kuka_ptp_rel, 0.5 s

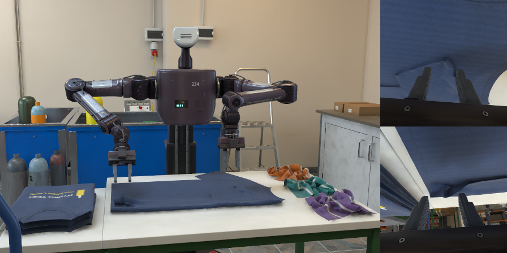R joints 78 94 -114 131 -11 -37 95, 446 -322 885, 70 0 -72, 0 100 0, 45. L joints 87 47 -96 128 -83 -16 171, 381 151 906, 17 0 -99, -1 100 0, 38. Torso joints 726. Base. Camera 2030 -337 1349, -97 18 -16, 18 98 0

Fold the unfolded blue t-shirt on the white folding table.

L: GRIP(40.9)
